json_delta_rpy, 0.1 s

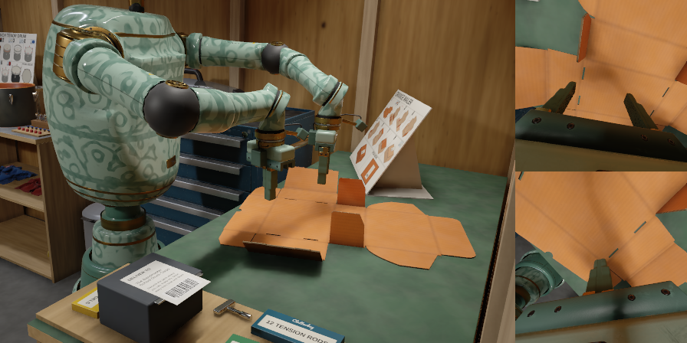R 450 -128 90, 3 3 -100, 82 -57 1, 0. L 557 42 99, -1 -2 -100, 1 -100 2, 88. Base. Camera 636 -1110 450, -21 93 -29, 97 22 3

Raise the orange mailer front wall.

{"right": {"position": {"x": -20.0, "y": 8.1, "z": -5.3}, "rotation": {"roll": -0.6, "pitch": 0.5, "yaw": 6.3}}, "left": {"position": {"x": -3.8, "y": -7.0, "z": -9.5}, "grip": 0.91}}
